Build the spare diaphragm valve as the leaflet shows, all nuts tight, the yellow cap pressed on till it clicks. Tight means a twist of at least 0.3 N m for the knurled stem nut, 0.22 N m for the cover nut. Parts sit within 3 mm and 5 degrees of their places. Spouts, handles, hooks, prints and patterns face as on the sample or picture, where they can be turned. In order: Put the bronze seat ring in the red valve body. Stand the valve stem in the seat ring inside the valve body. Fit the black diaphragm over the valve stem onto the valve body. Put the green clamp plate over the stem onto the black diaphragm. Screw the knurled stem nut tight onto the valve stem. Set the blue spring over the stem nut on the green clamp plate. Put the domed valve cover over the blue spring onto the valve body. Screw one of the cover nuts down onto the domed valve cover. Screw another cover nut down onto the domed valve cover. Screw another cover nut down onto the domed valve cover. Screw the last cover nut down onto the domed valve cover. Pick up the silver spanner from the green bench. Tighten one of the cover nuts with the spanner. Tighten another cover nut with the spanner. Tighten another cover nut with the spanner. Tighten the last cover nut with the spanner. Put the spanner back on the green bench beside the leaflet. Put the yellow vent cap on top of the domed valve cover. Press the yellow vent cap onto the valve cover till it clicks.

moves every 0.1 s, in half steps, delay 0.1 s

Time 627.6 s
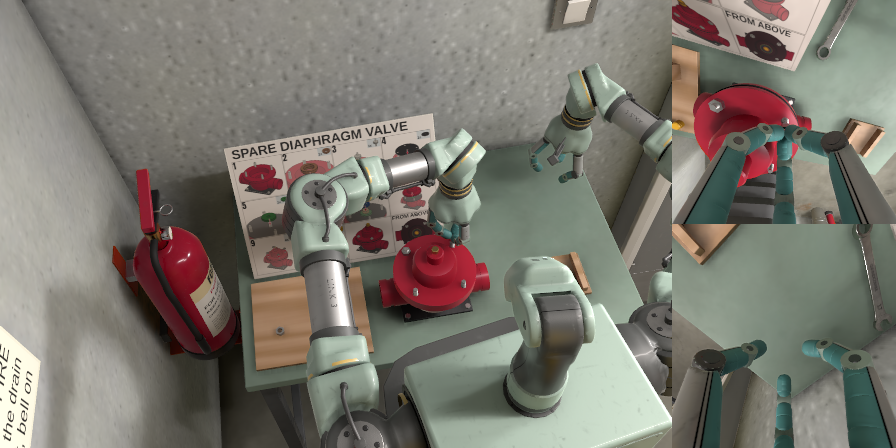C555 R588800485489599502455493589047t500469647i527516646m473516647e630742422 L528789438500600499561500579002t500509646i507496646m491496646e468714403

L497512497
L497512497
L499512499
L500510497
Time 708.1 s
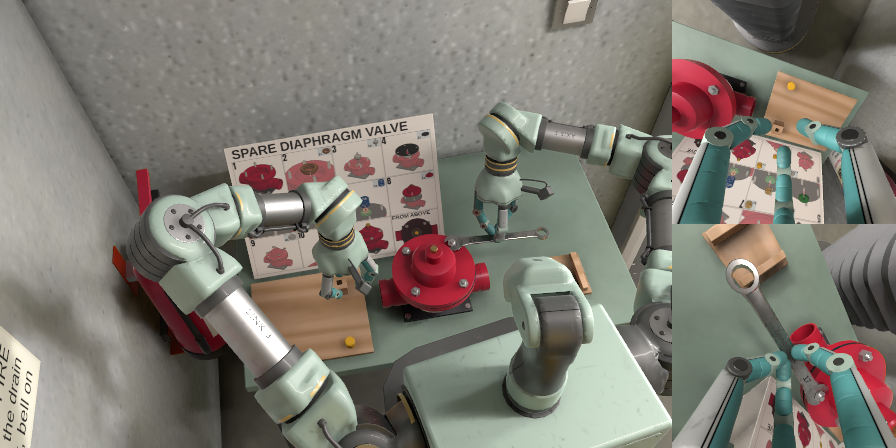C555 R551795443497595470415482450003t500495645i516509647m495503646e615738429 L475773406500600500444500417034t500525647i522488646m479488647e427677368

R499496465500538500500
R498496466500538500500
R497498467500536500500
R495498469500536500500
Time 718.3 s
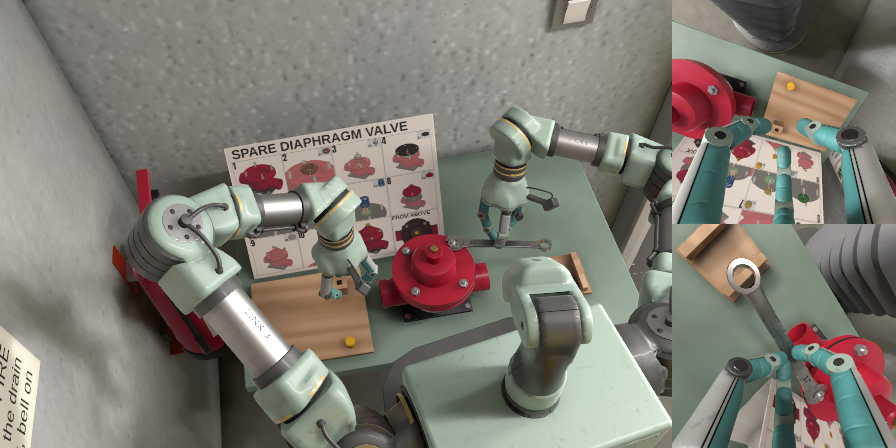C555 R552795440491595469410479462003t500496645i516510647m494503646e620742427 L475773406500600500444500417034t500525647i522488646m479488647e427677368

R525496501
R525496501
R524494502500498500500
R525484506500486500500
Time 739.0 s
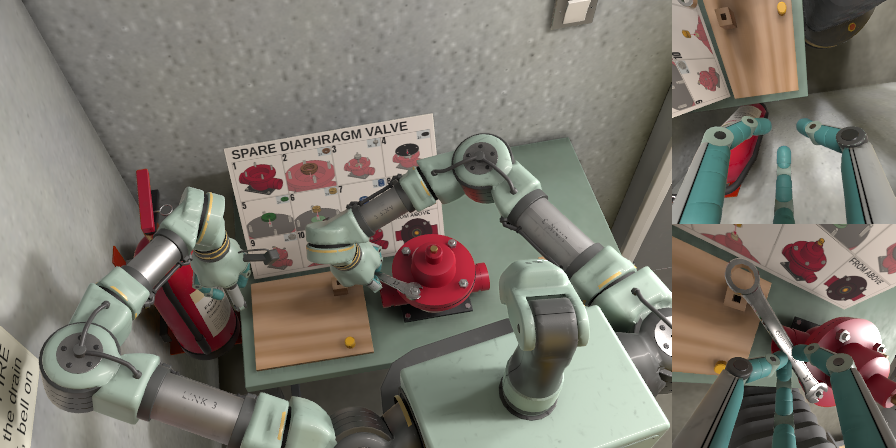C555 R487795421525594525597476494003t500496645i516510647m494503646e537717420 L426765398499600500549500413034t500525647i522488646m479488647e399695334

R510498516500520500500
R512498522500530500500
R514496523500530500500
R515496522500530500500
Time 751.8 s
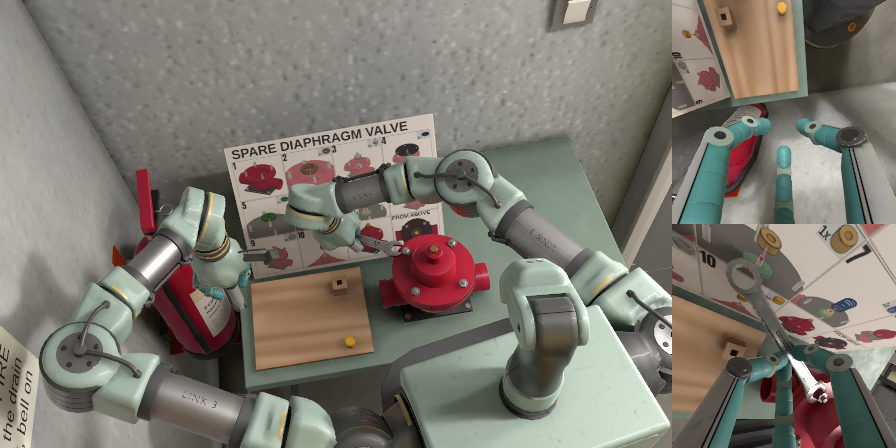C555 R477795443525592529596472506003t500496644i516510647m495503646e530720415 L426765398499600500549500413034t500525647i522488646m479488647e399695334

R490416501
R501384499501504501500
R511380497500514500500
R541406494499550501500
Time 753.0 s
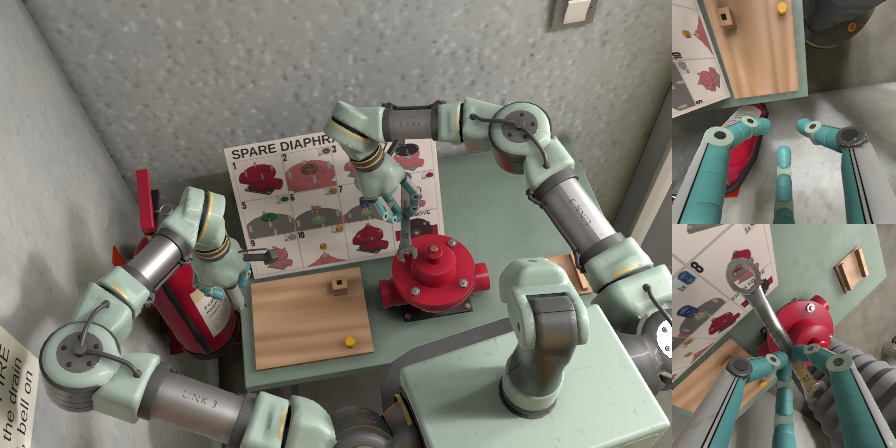C555 R504771441530595486535476410003t500496644i516510647m495503646e551707426 L426765398499600500549500413034t500525647i522488646m479488647e399695334

R611496489501628504500e667560542
R611498489501626504500e670570528
R612498490503626503500e671574511
R612500490504626502500
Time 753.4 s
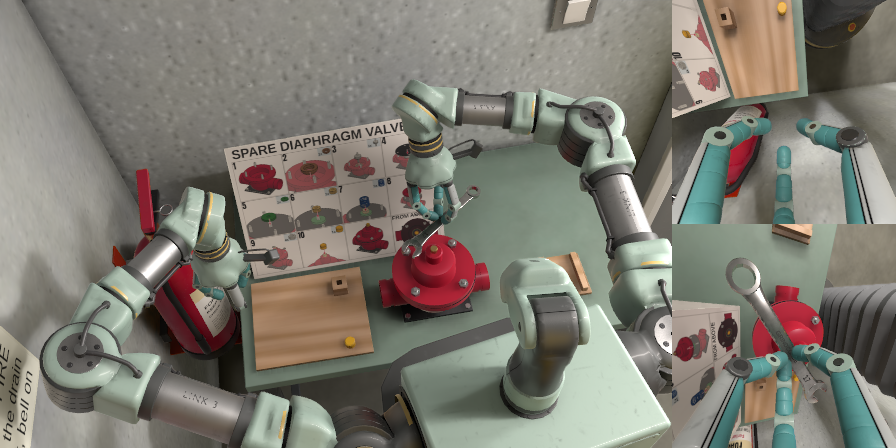C555 R523771439509595472463477410003t500496644i516510647m495503646e581717435 L426765398499600500549500413034t500525647i522488646m479488647e399695334

R610504497506628500500
R599516514506628500500
R584530536504628499500
R555544558504626499500
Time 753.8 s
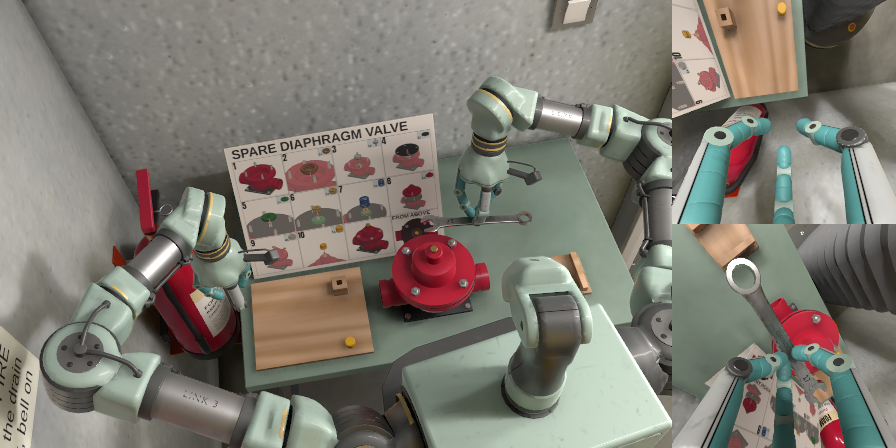C555 R540773440487596477411479460003t500496644i516510647m495503646e610729432 L426765398499600500549500413034t500525647i522488646m479488647e399695334

R529552571503626497500
R507556579503626497500
R497556581503626497500
R494552575503616494500
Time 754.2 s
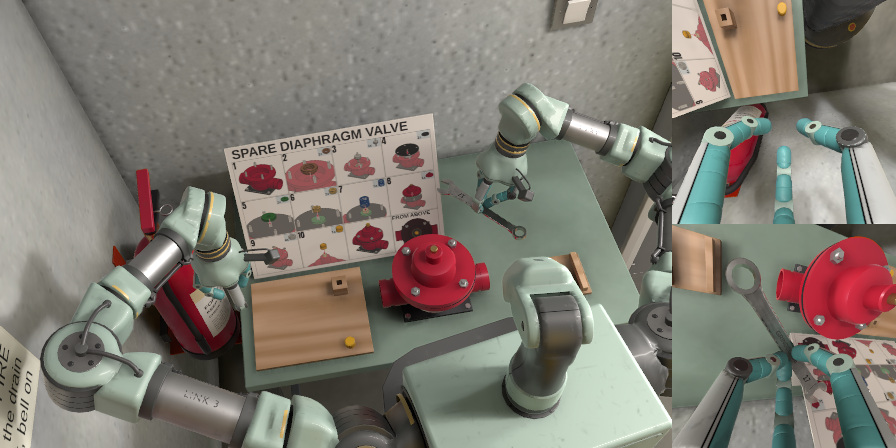C555 R545783453477597493407480532003t500496644i516510647m495503646e621741427 L426765399499600500549500413034t500525647i522488646m479488647e399695334

R493546568503608494500
R494546569502590496500e450560500
R492552579501570499500e442562500
R492566590501546499500e431556503
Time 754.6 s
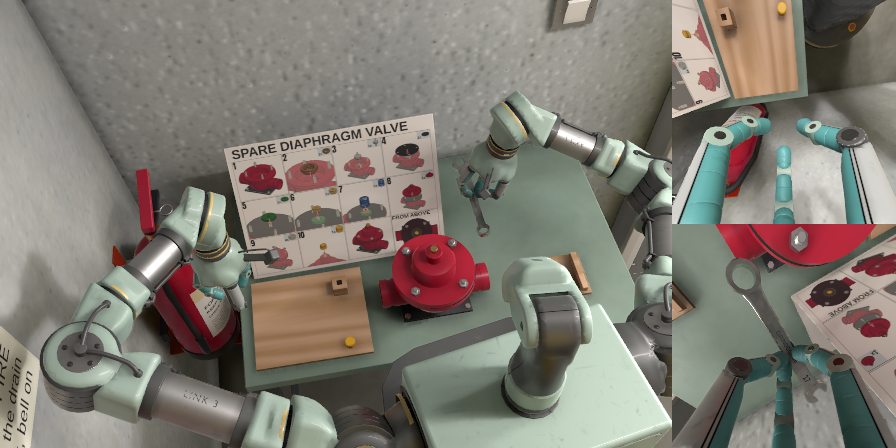C555 R544791467480598508443482580003t500496644i516510647m495503646e616749427 L426765398499600500549500413034t500525647i522488646m479488647e399695334

R492572602e425532508
R492582599e418524509
R492592585
R494596558
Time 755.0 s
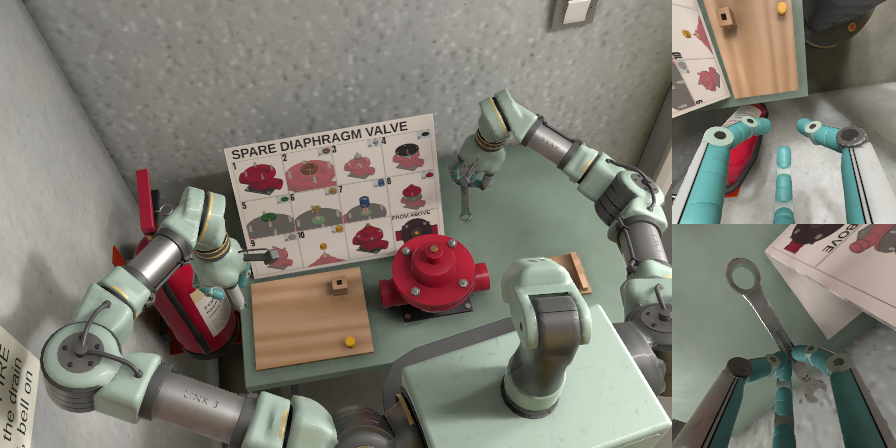C555 R542805484482598511456482588003t500496644i516510647m495503646e604757427 L426765399499600500549500413034t500525647i522488646m479488647e399695334

R499588531
R503570511
R501546501
R500528497
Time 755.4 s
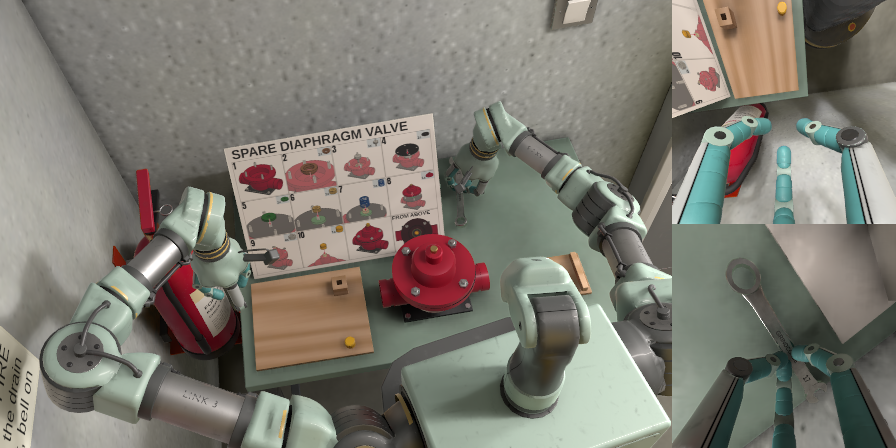C555 R542820490482598511455482588003t500496644i516510647m495503646e595762427 L426765398499600500549500413034t500525647i522488646m479488647e399695334

hold
hold
hold
R503502497t500524482i465479469m533481467 L521498499
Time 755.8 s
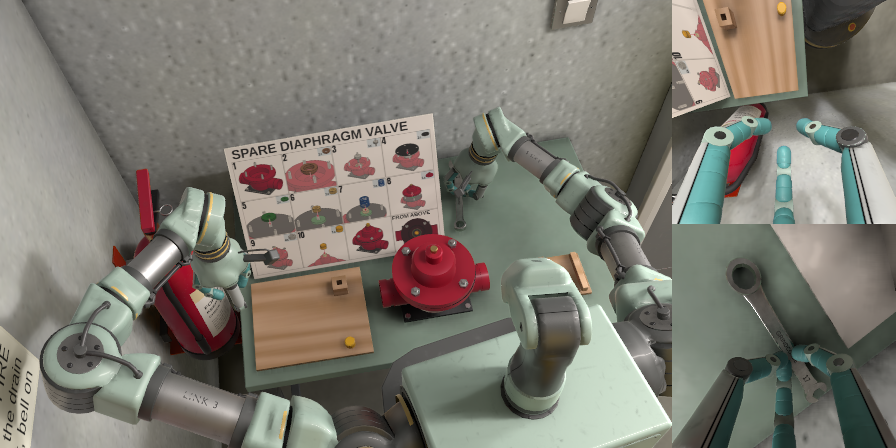C555 R542823490482598511455481587003t500497644i516510647m494503646e594764426 L426765398499600500549500413034t500525647i522488646m479488647e399695334

Rt500509492i478486483m518490484 L544498500
Rt500488500i497497496m495503497 L579498499
Rt500479502i506503499m484509500 L605496500
Ri507504500m485510502 L623496499
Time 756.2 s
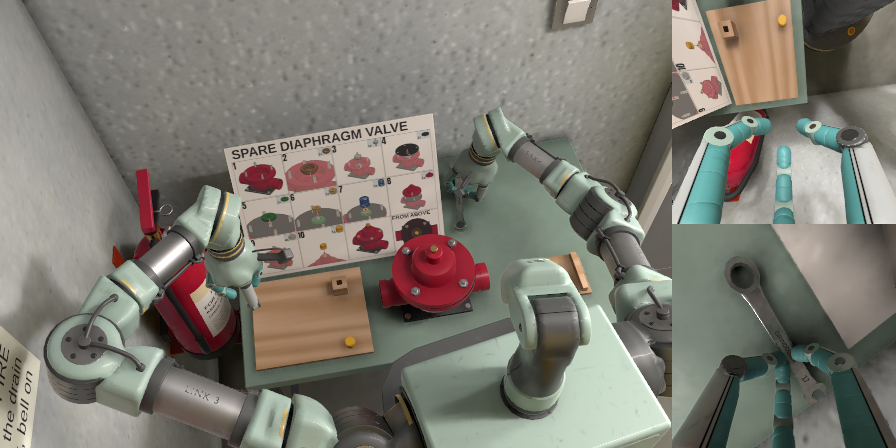C555 R542823490482598511455481587008t500491643i516509646m491503644e594764426 L434765398499600500549500413034t500525647i522488646m479488647e400694337

Rt500486503i508504502m488509503 L632496499
R503498497t500490503i503502501m495503501 L633498498
R503498497t500491502m499501500 L629504499
R503490497t500492503i499500500 L612532498e550500588
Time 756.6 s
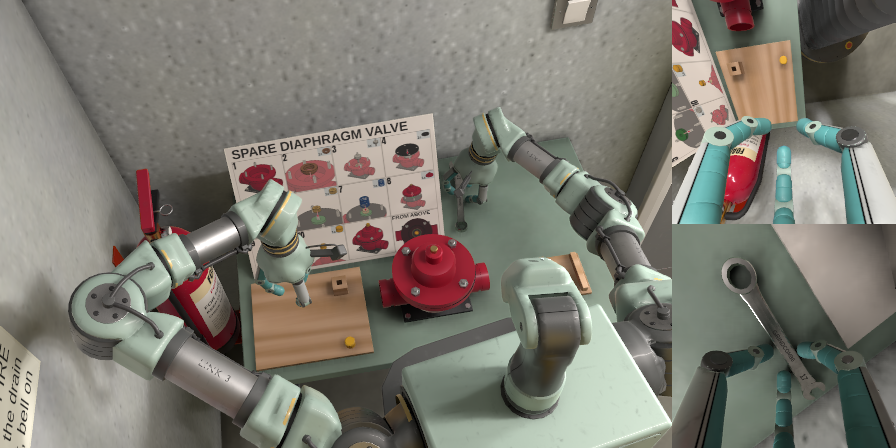C555 R542823490482598512455481587033t500477645i522513647m478513647e594764426 L456765399499600500549500413034t500525647i522488646m479488647e406691349

R503476497t500492502 L588566499
R504446496t500494502 L559600499
R506416492t500500501 L540616498
R522396476499494499500t500504499 L523624498
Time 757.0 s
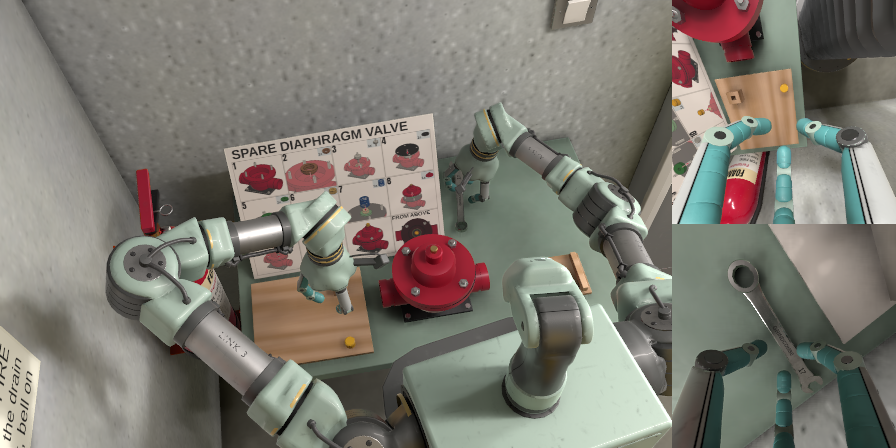C555 R542818490482598511455482587038t500469648i522513647m478513646e595763426 L471777399499600499549500413034t500525647i522488646m479488647e414693364

R542396460497486497500t500505499 L513626496
R566410442496474493500 L507624496501500499500
R581428428495468491500 L507618496
R591440419495462489500 L506598497
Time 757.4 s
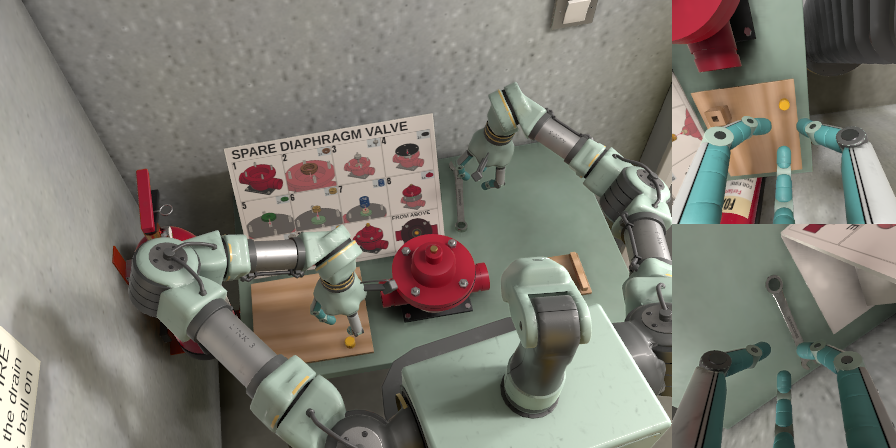C555 R550801484483598509447483583035t500474647i522513647m478513646e606755428 L473799399499600499549500413034t500525647i522488646m479488647e416708373

R593444417495462489500 L501572499
R593444417495460489500 L500538497
R593444417495460489500 L499514499
R591444416496460487500
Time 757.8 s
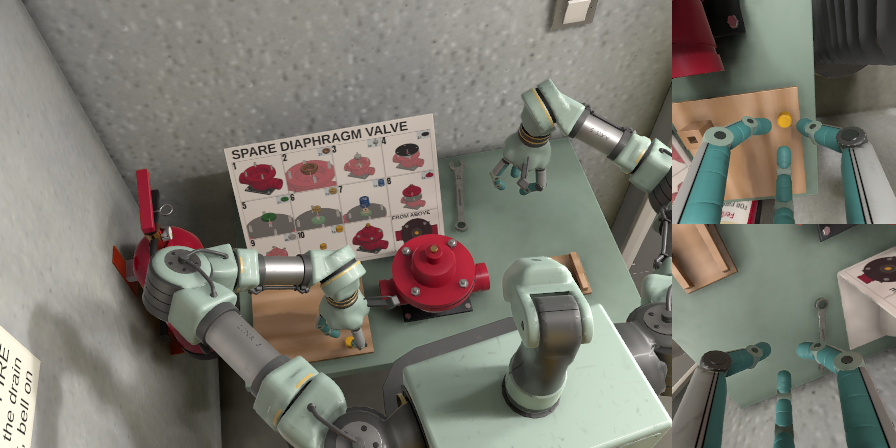C555 R566792470489599503428490569034t500474647i522513647m478513646e624748424 L474812399499600500549500413034t500525647i522488646m479488647e417718376

R591444419497460489500
R588444419499460487500 L500498497
R587446423499462487500
R570456434499470490500
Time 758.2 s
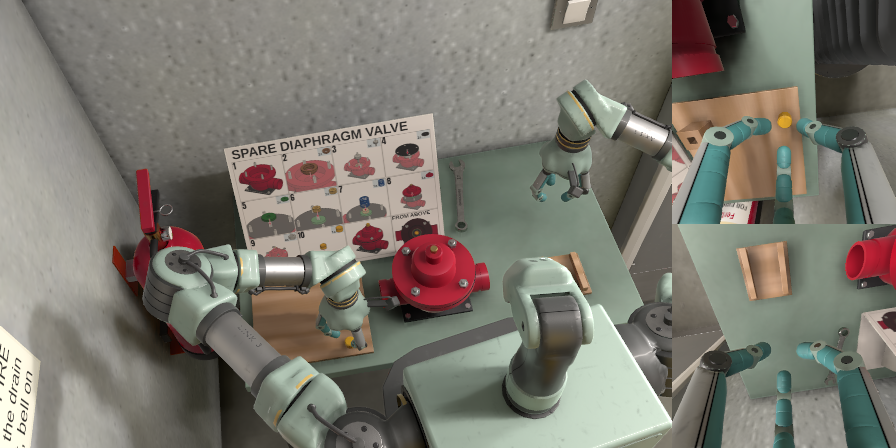C555 R582782456496600501413496550034t500474647i522513647m478513646e640739417 L474812399499600500549500413034t500525647i522488646m479488647e417719376

R552466450499478493500
R528482471499488496500
hold
R502496496
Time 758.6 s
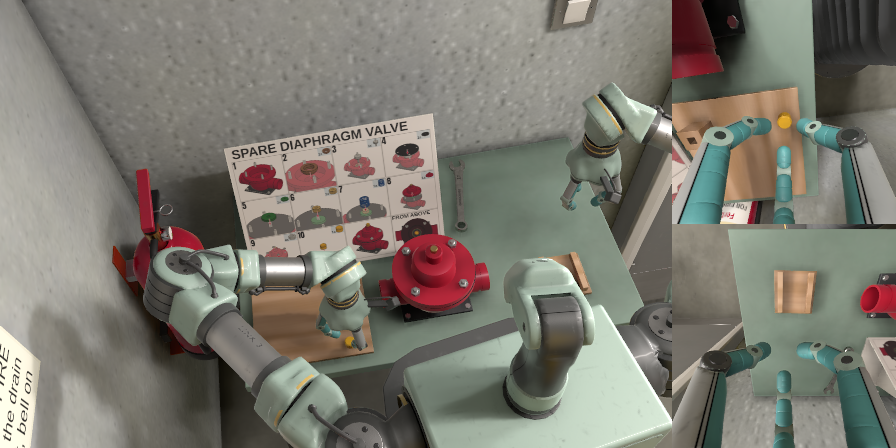C555 R591777448500600501408499538034t500474647i522513647m478513646e649733410 L474812399499600500549500413034t500525647i522488646m479488647e417719376

hold
hold
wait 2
R497496497 L497498497
R494496497 L494498497
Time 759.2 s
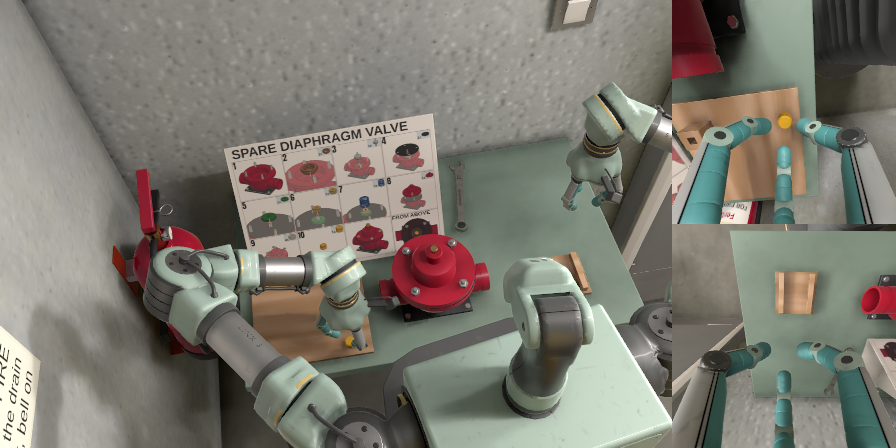C555 R591777448500600500408500538034t500474647i522513647m478513646e649733410 L474812399499600500549500413034t500525647i522488646m479488647e417719376

hold
hold
hold
hold
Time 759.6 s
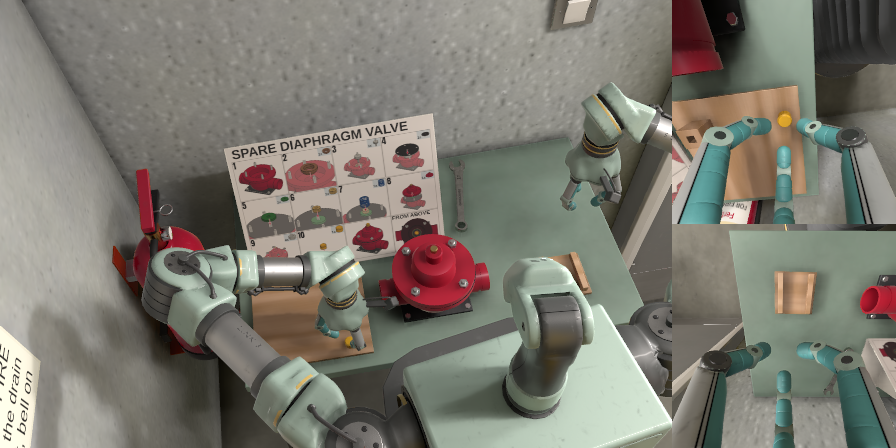C555 R591777448500600500408500538034t500474647i522513647m478513646e649733411 L473812399499600500549500413034t500525647i522488646m479488647e417719376

L500510497
L499522496
L499538496
L497542497
L499538499
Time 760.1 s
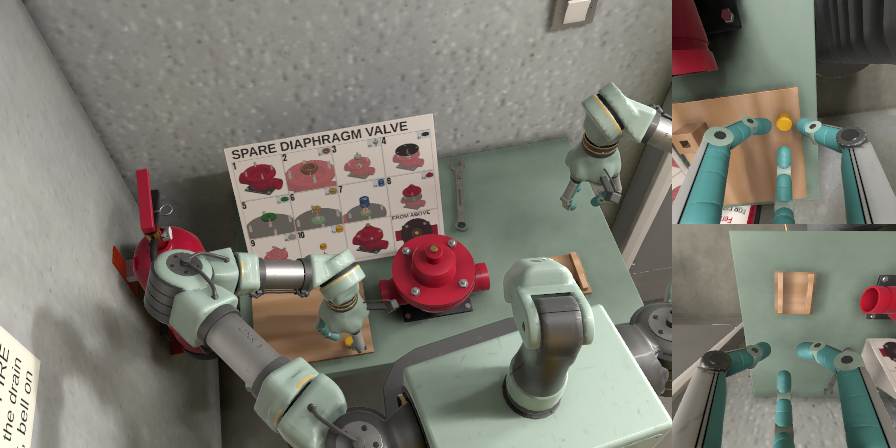C555 R591777448500600500408500538034t500474647i522513647m478513646e649733411 L473815399499600500549500413034t500525647i522488646m479488647e417721376

L499526499
L500512497
hold
hold
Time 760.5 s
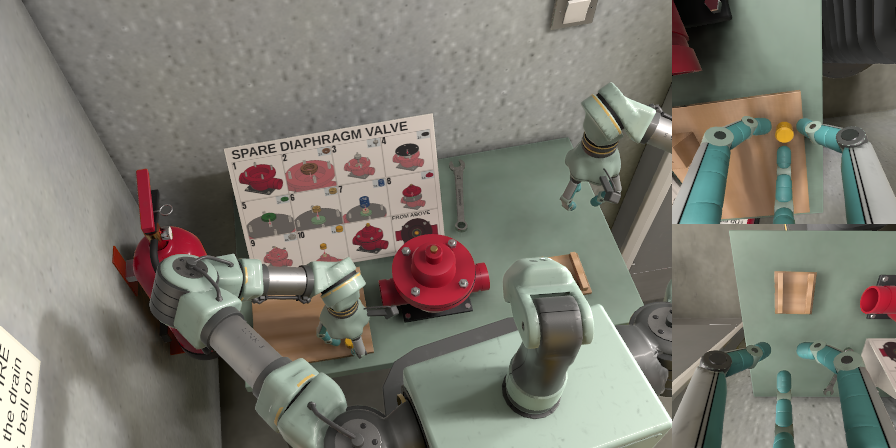C555 R591777448500600500408500538034t500474647i522513647m478513646e649733411 L473821399499600500549500413034t500525647i522488646m479488647e418725377

hold
Lt500495500i496502501m505503500
hold
Lt500495500i496502500m505503500
Lt500495500i495503500m505503500
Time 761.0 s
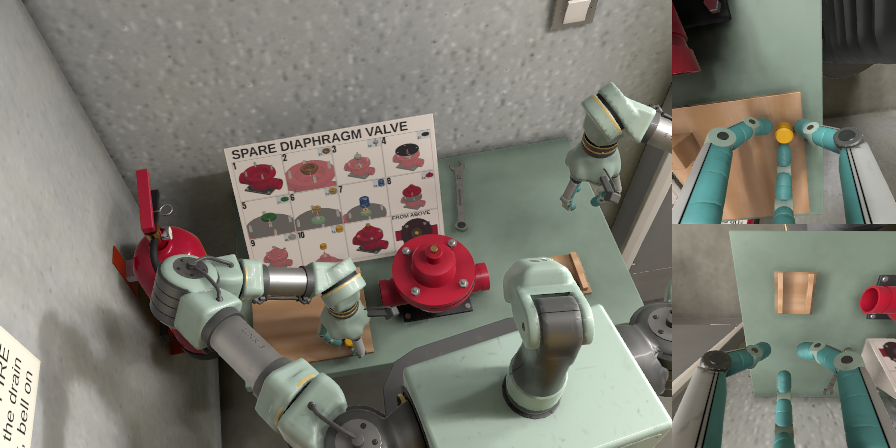C555 R591777448500600500408500538034t500474647i522513647m478513646e649733411 L473821399499600500549500413027t500521647i520489647m482489647e418725377

Lt500495500i495503500m505503500
Lt500495500i495503500m505503500
Lt500497499i496502498m505503498
Lt500491495i488507493m513507492
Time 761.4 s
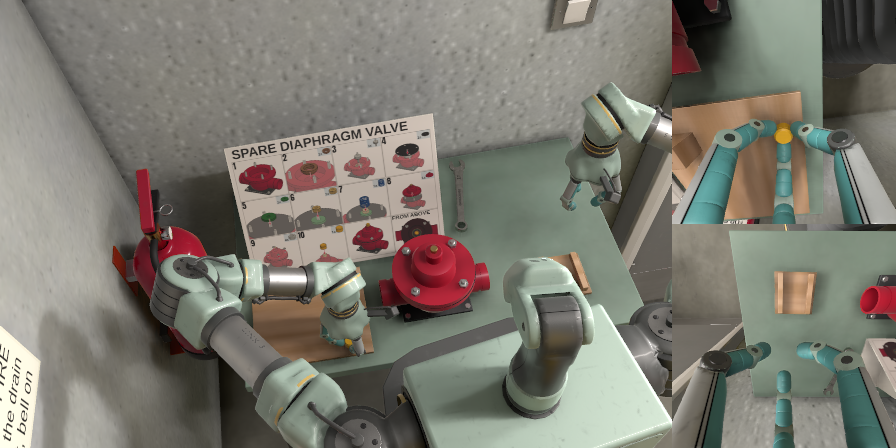C555 R591777448500600500408500538034t500474647i522513647m478513646e649733411 L473821399499600500549500413018t500517647i516491648m486492648e418725377

Lt500485491i480511487m520511486
Lt500483491i478512486m522512485
Lm520512486
Lm520511487
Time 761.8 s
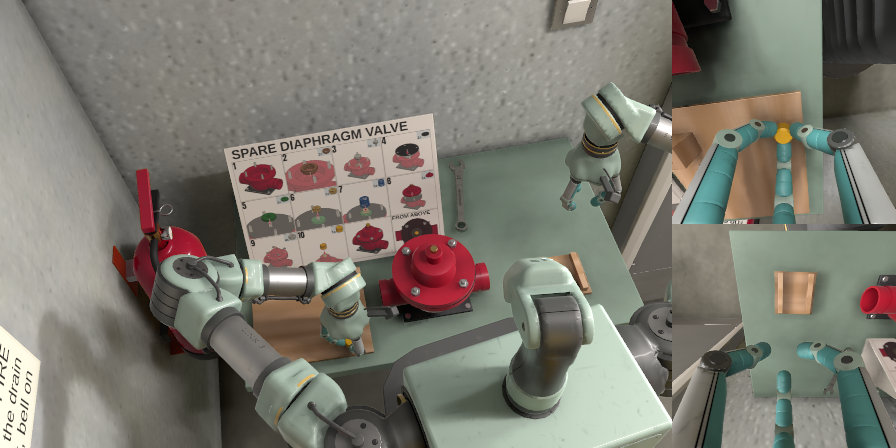C555 R591777448500600500408500538034t500474647i522513647m478513646e649733411 L473821399499600500549500413015t500515646i515492646m488493646e418725377

Li479513486
hold
hold
L499488499
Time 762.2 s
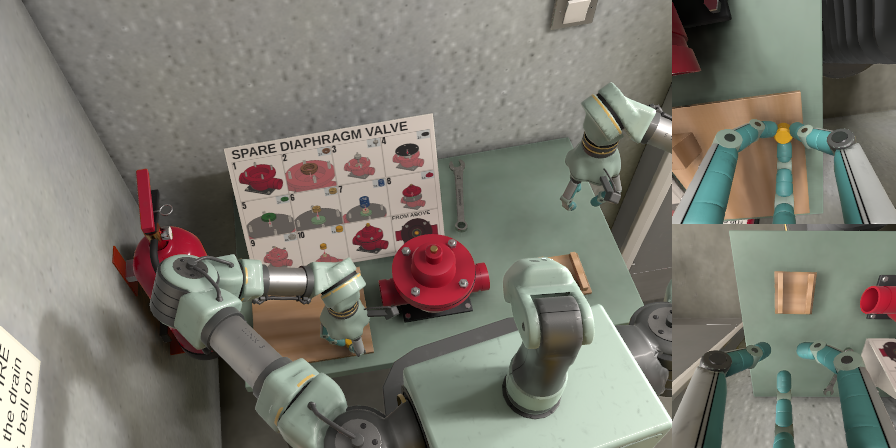C555 R591777448500600500408500538034t500474647i522513647m478513646e649733411 L473821399499600500549500413015t500515646i515492646m488493646e418725377

L500476497
L499446499
L500418497
L501390499
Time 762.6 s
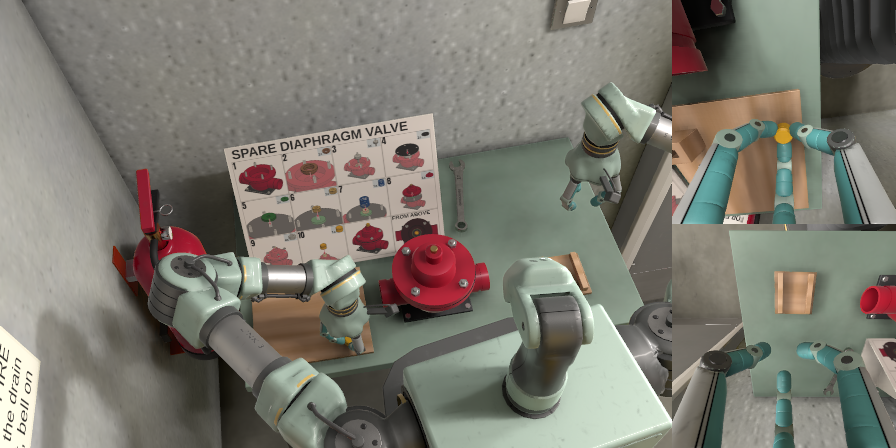C555 R591777448500600500408500538034t500474647i522513647m478513646e649733411 L473817399499600500549500413015t500515646i515492646m488493646e417723377

L504378499
L507370502
L510370504
L515370507
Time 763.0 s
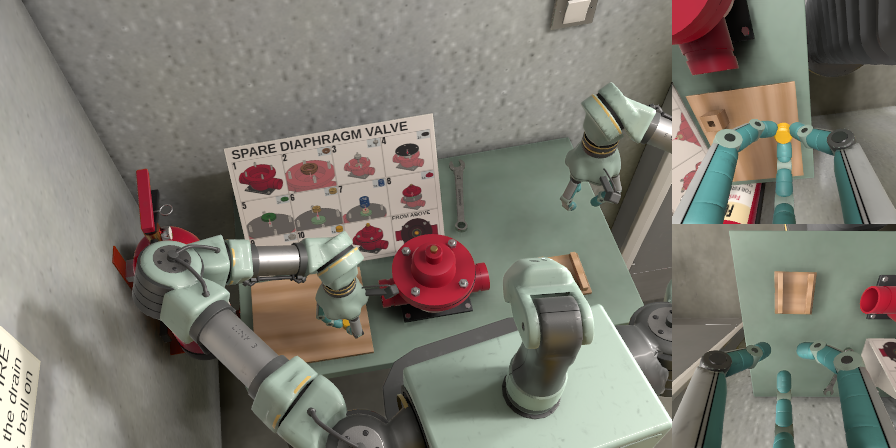C555 R591777448500600500408500538034t500474647i522513647m478513646e649733411 L474798399499600500549500413015t500515646i515492646m488493646e416709373

L527376513
L547398527
L571424540m520509488
L592458553
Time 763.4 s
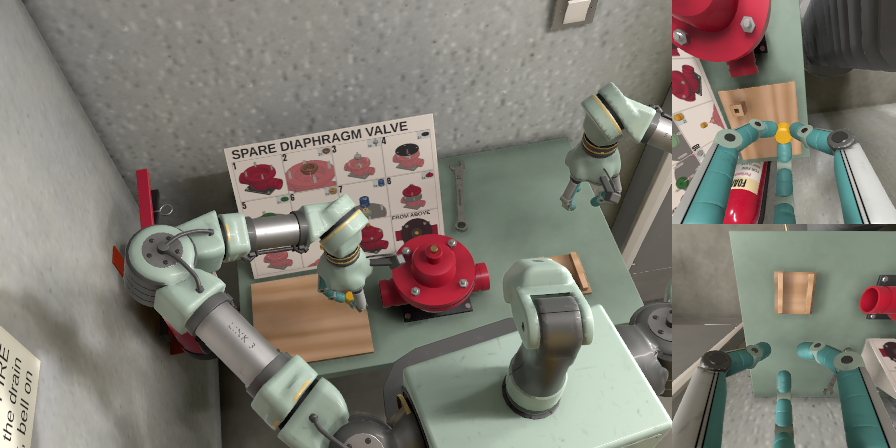C555 R591777448500600500408500538034t500474647i522513647m478513646e649733411 L478776402499600500549500413015t500515646i515492646m488493646e419695371

L605480561e599488577
L610496564e607498578
L612500562
L610500561
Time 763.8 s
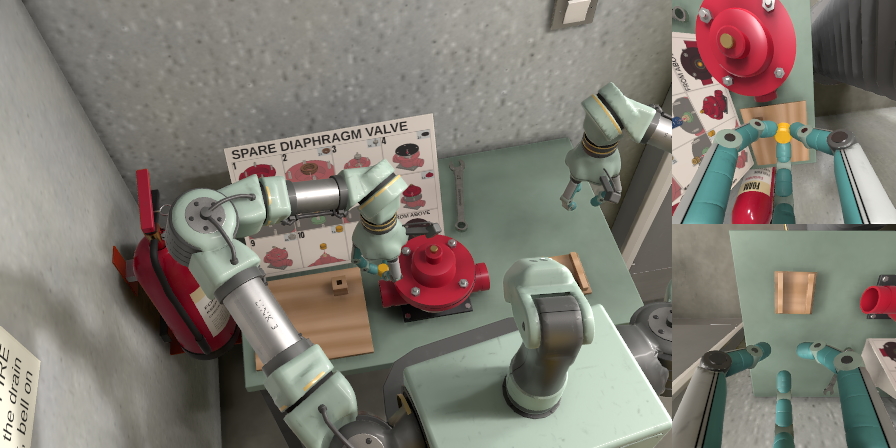C555 R591777448500600500408500538034t500474647i522513647m478513646e649733411 L495771412499600499549500413015t500515646i515492646m488493646e435691383

R499496496 L603498559
L585496549
L563498534
L534498518
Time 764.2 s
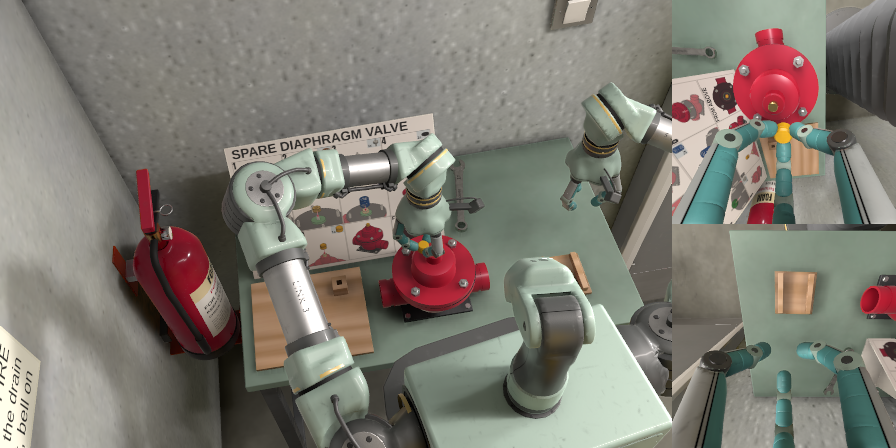C555 R591777448500600500408500538034t500474647i522513647m478513646e649733411 L514771423499600499549500413015t500515646i515492646m488493646e453693393

hold
hold
hold
hold
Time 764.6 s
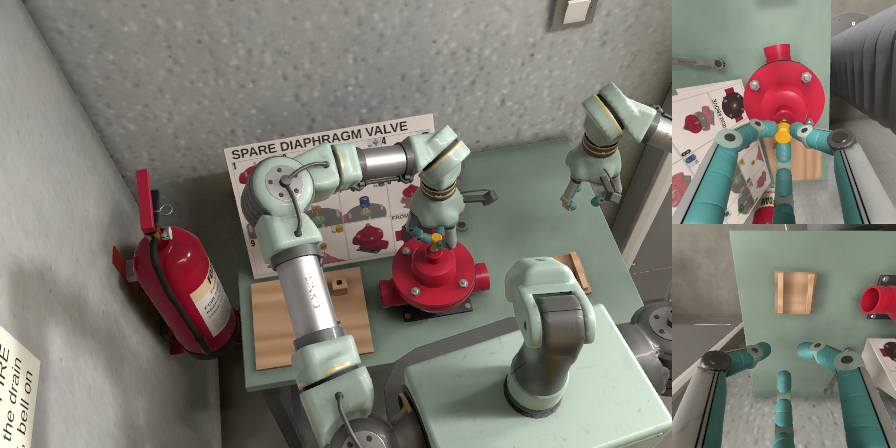C555 R591777448500600500408500538034t500474647i522513647m478513646e649733411 L518771426499600500549500413015t500515646i515492646m488493646e458693395

L496508496506500497500t500481489i474515481m523513484
L493518493509500495500t500472482i464520469m533519472
L492526491510500493500t501471480i463521467m534519470
L493524493509500495500
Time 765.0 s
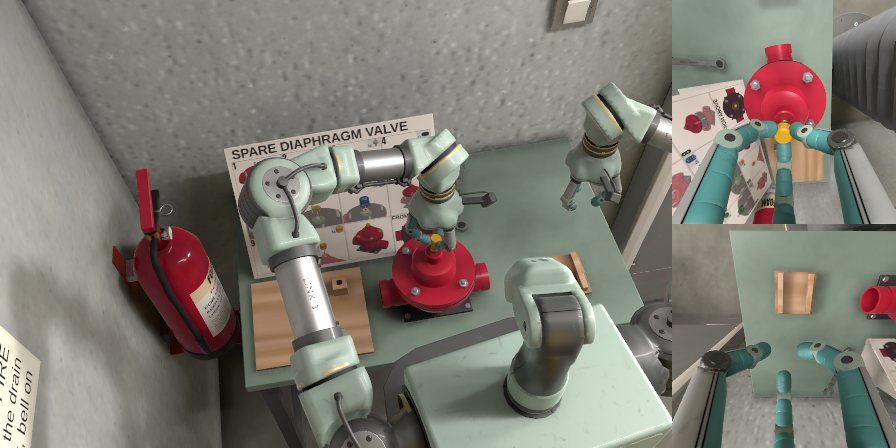C555 R591777448500600500408500538034t500474647i522513647m478513646e649733411 L518773426500600502549502413014t500515646i515492646m488493646e456694395

L496522496507500496500i464522467m535518470
L499520496
L500520497
L500518497
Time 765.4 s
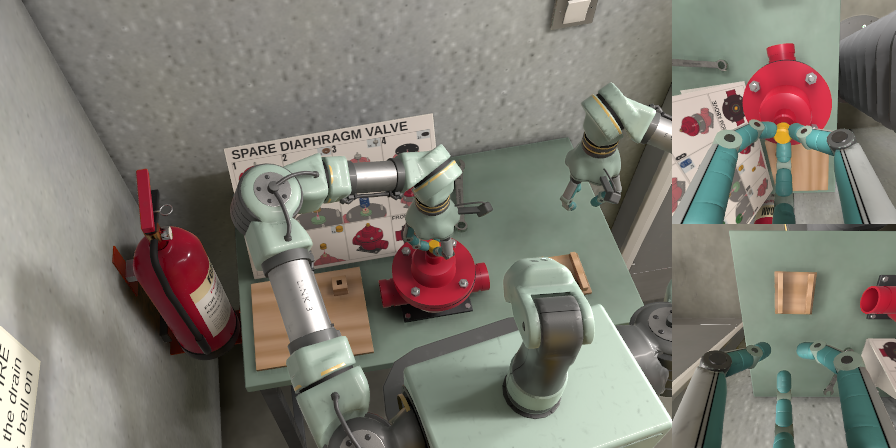C555 R591777448500600500408500538034t500474647i522513647m478513646e649733411 L517777425503600506549504413014t500514645i514491646m488493646e453697395

L497518497
L497518497
L497518497
Lt501473482i465524467m534518471
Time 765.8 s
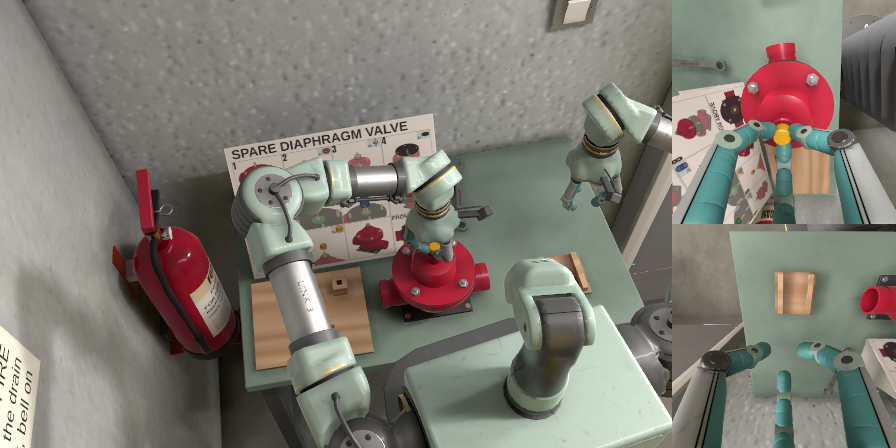C555 R591777447500600500408500538034t500474647i522513647m478513646e649733411 L517779425503600507549505413013t500514645i514490646m489493645e453699396

hold
Li464522468m534520469
hold
hold
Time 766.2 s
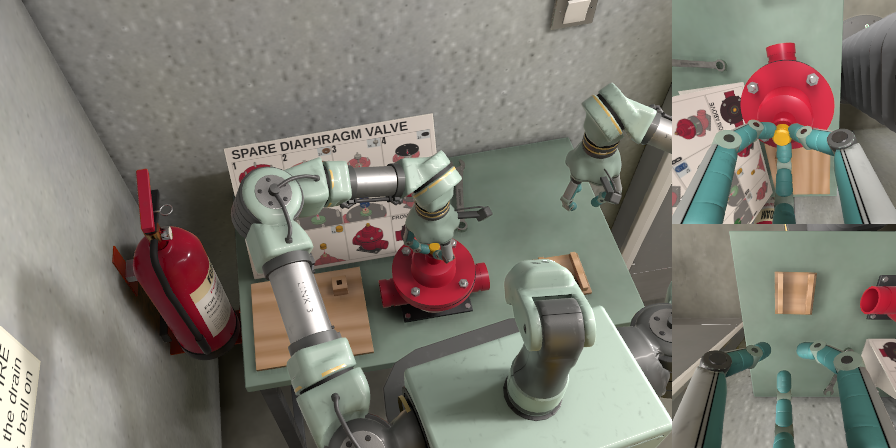C555 R591777447500600500408500538034t500474647i522513647m478513646e649733411 L517779425503600507549505413013t500514644i514490646m489494645e453699396

L499518499
L499522499
L499526499
L497528497
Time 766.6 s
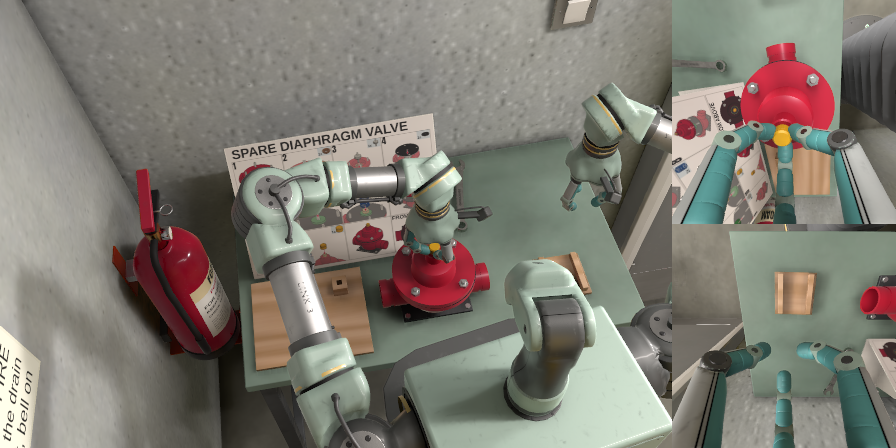C555 R591777447500600500408500538034t500474647i522513647m478513646e649733411 L517780425504600507549505413013t500514644i513489645m488495644e453699396

hold
hold
L499532499
L499534499
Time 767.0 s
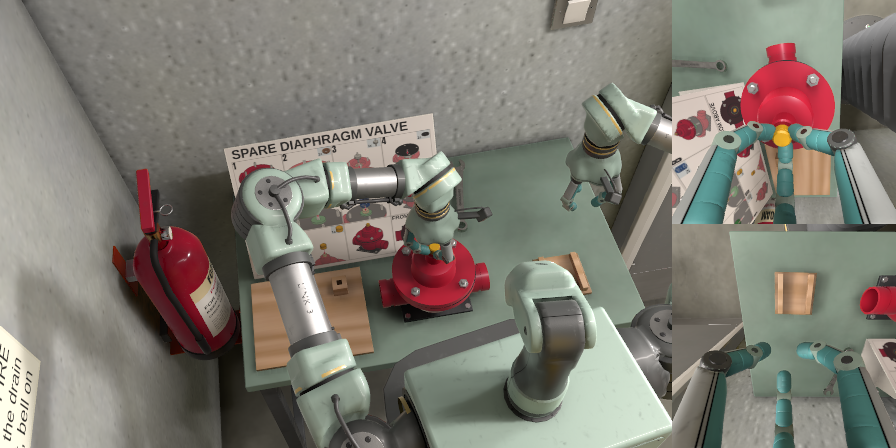C555 R591777447500600500408500538034t500474647i522513647m478513646e649733411 L517780425504600508549505413013t500513644i513489645m488495644e453699396

Li466524470m534518471
L497534497
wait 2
L497538497
L497540497
hold
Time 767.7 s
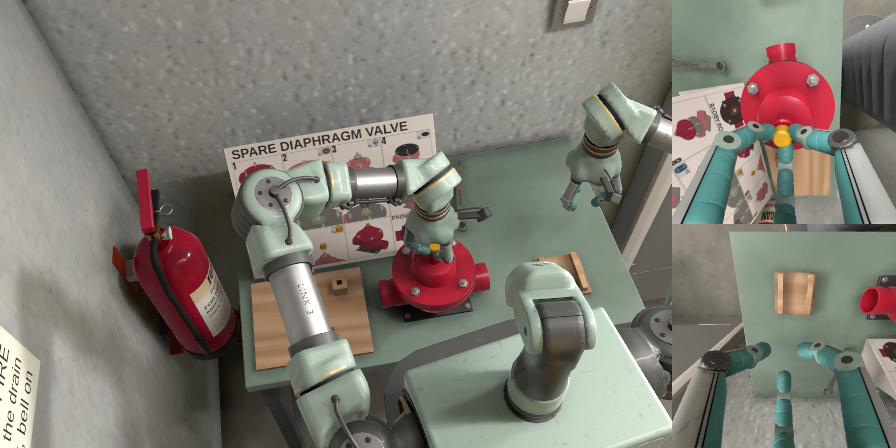C555 R591777447500600500408500538034t500474647i522513647m478513646e649733411 L517780425504600508549505413013t500513644i513489645m488495644e453699396

hold
hold
L499528499t500486493i480514488m520510489
L499518499t500499500i499500500m501500500
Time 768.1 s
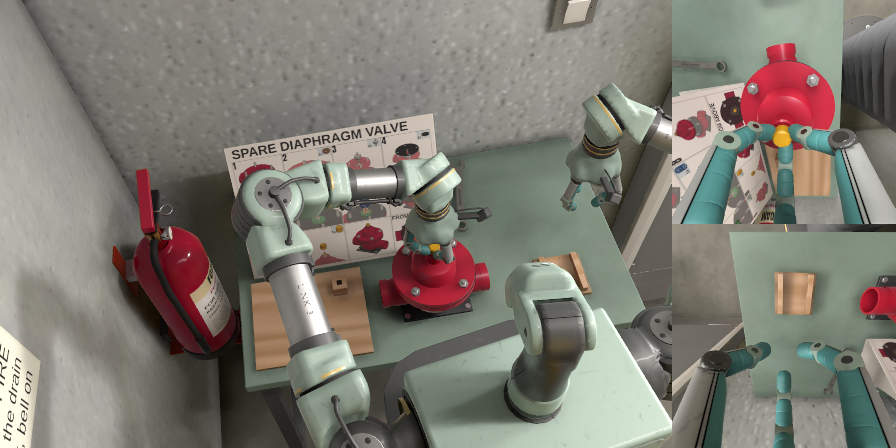C555 R591777447500600500408500538034t500474647i522513647m478513646e649733411 L517780425504600508549505413013t500513644i513489645m488495643e453700396

L497506497t500501500i501499500m499499500
L497496497t500502499i502499500m499499500
Lt500503499i503499500m497498501
L499494496i503499500
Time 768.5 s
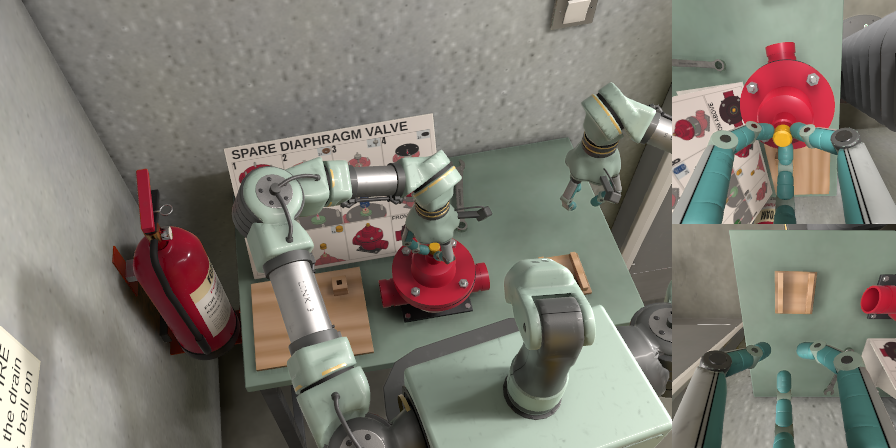C555 R591778448500600500408500538034t500474647i522513647m478513646e649733411 L517780425503600506549504413018t500517644i515487646m486494643e453699396

Lt500502500m498498501
L499494496500500500500i501499500
Lt500503502i502500501m496497502
Lt500504502i503501501m496496502
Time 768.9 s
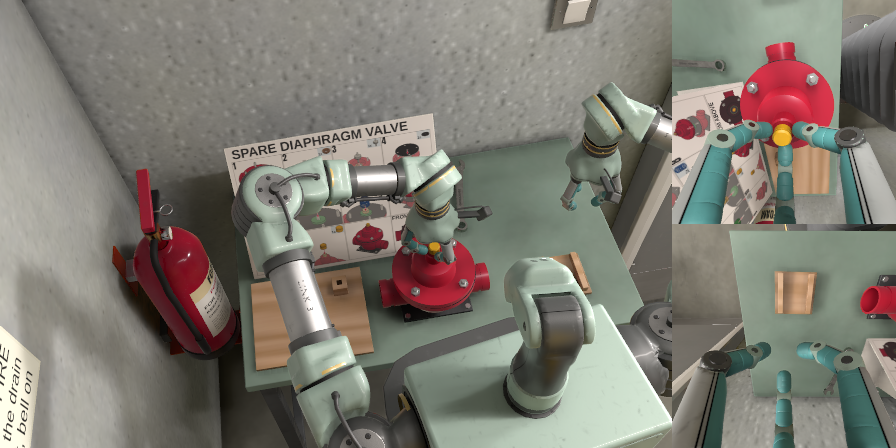C555 R591777448500600500408500538034t500474647i522513647m478513646e649733411 L517779425503600506549504413023t500519644i517486646m484492644e453699396

Lt500504502i503501501m496496502
Li503501500
Lt500502501
L499496496m499499500
L500484497496500501500
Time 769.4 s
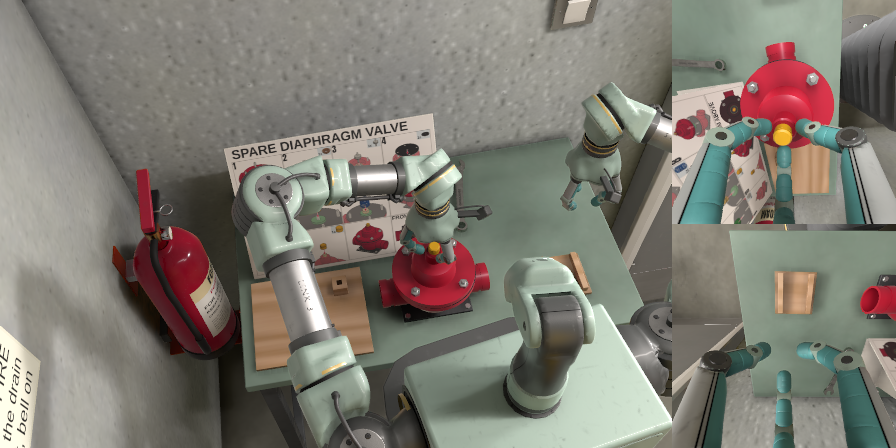C555 R591777448500600500408500538034t500474647i522513647m478513646e649733411 L517779425503600506549504413032t500524646i521488646m479488647e453698396

L500470497493500504500
L500458500491500505500
L500458497491500505500
L499468499493500504500
